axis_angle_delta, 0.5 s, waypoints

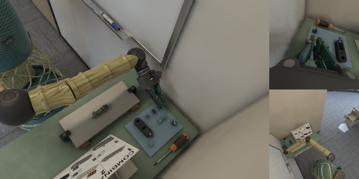R 957 138 850, 78 -28 -57, -34 -94 -1, 7. Base. Camera 971 -269 1595, -17 46 -87, 87 49 10

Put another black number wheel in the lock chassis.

position: -15.6 -10.6 4.2; rotation: 0.26 0.96 -0.10 2.4; gripper: 0.0
base: 0.0 0.0 0.0
